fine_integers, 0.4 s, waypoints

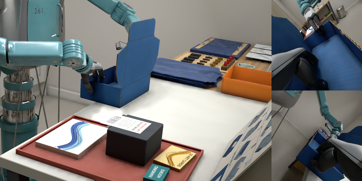R 443 -116 846, 1 28 -96, 5 96 28, 13, tips 19 35 122, 23 62 125, 5 63 124. L 514 37 817, 1 -1 -100, -33 94 -1, 66, tips 14 -4 124, 21 -86 125, 4 -85 125. Base. Camera 1071 -1217 1281, -37 87 -32, 90 42 9
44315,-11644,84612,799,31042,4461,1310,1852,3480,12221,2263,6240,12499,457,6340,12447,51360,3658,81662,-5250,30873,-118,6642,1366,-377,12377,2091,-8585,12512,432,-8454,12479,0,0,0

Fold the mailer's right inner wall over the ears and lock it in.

44622,-11229,83394,970,31422,665,1782,1787,3254,12156,2375,6570,12475,456,6657,12422,51023,3809,80398,-5217,30991,50,6434,1547,-730,12419,2131,-8694,12529,445,-8618,12470,-13,4,2
